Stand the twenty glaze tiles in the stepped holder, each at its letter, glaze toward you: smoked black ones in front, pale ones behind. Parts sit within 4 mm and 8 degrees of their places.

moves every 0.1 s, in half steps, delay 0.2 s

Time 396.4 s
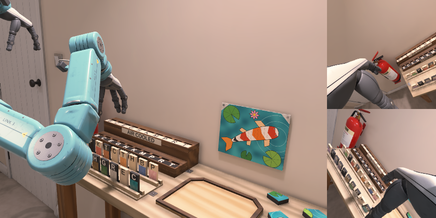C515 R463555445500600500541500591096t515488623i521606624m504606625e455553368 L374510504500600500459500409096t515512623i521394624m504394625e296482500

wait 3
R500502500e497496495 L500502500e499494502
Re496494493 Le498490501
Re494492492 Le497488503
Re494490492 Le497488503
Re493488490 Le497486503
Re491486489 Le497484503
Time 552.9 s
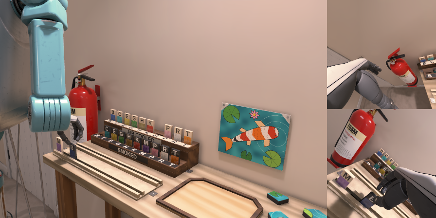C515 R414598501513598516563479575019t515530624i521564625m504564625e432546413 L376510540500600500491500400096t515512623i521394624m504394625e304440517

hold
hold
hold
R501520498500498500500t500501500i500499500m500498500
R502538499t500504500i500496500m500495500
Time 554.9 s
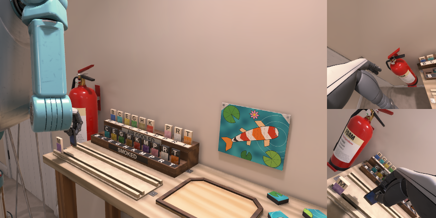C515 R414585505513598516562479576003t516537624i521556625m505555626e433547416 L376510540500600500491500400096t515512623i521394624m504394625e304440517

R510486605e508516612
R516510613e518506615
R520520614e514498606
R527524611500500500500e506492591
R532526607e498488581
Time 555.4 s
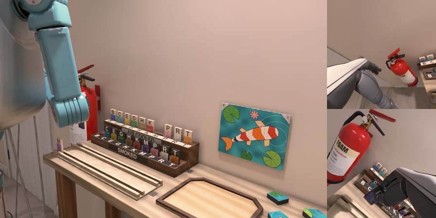C515 R418581531513598515562481576003t516537624i521556625m505555626e436550445 L376510540500600500491500400096t515512623i521394624m504394625e304440517

R540534603499500502500e504484576
R543544593e519478574
R538554565e518480553
R527556537e506488529
R511538513
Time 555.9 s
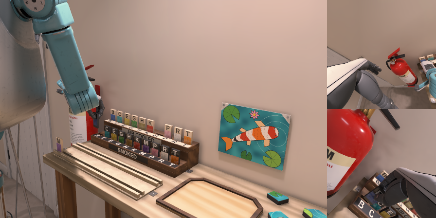C515 R427591556512598513563482576003t516537624i521556625m505555626e438545464 L376510540500600500491500400096t515512623i521394624m504394625e304440517

R501514502
hold
hold
hold
R500502500498498499500
R500508500497492495500
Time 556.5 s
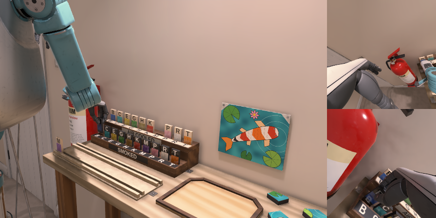C515 R429596558512598514563482576003t516537624i521556625m505555626e438545465 L376510540500600500491500400096t515512623i521394624m504394625e304440517

R500510500498488493500
R502512501497490495500
R502512501
R500512500
R498512499
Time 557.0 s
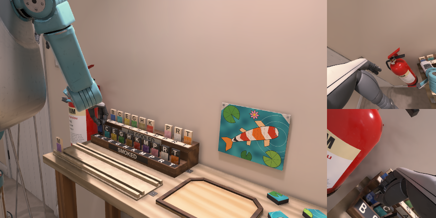C515 R429599558515598513557481580003t516537624i521556625m505555626e439545466 L376510540500600500491500400096t515512623i521394624m504394625e304440517

R498512499
R501512498
R500510500
R500512500
R500512500
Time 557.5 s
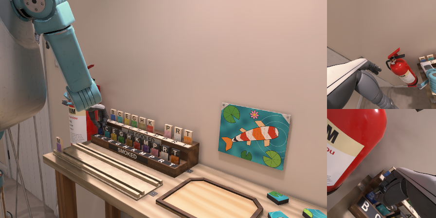C515 R429602558515598513557481580003t516537624i521556625m505555626e438545466 L376510540500600500491500400096t515512623i521394624m504394625e304440517

R500508500
hold
hold
R498502499t500511496i500494498m500495498
R499502498t500503499i500498499m500499499
R499502498t500499500i500501500m500501500
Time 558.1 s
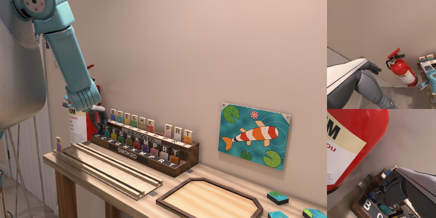C515 R429604558514598513557481580003t516537624i521556625m505555626e437545466 L376510540500600500491500400096t515512623i521394624m504394625e304440517

R499498498t500499500i500501500m500501500
R500478500t500498500i500502500m500502500
R500454500t500498500i500502500m500502500
R495422495t500495500i500505500m500507500
R486406484502502501500e517500490
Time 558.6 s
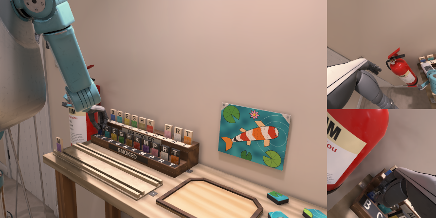C515 R429601557514598513557481580008t515534624i521559625m505557626e438545465 L376510540500600500491500400096t515512623i521394624m504394625e304440517

R468420460502504501500e508506479
R447448435502504501500i500502500
R435484422502504501500
R428512416501504502500
R428530416502504501500
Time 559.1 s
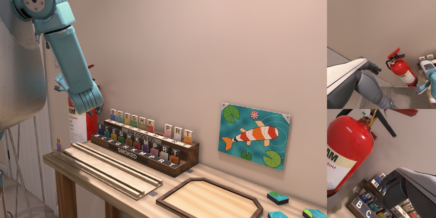C515 R420582547514598514558480579019t515530624i521564625m505564626e438547458 L376510540500600500491500400096t515512623i521394624m504394625e304440517

R430538416502504501500e467514447
R432544417502504501500e466510449
R433546421501504502500e466506451
R444546434
R460540451500502500500
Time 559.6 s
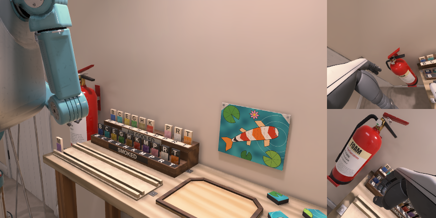C515 R402591525513598516561479576019t515530624i521564625m505564626e429551443 L376510540500600500491500400096t515512623i521394624m504394625e304440517

R478526473
hold
hold
hold
hold
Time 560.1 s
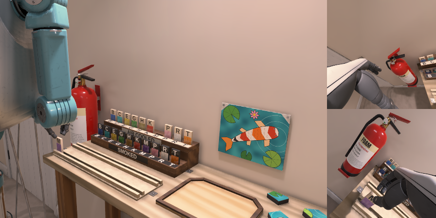C515 R395598517513598516562479575019t515530624i521564625m505564626e426551439 L376510540500600500491500400096t515512623i521394624m504394625e304440517

hold
R501500502
hold
R502500501
hold
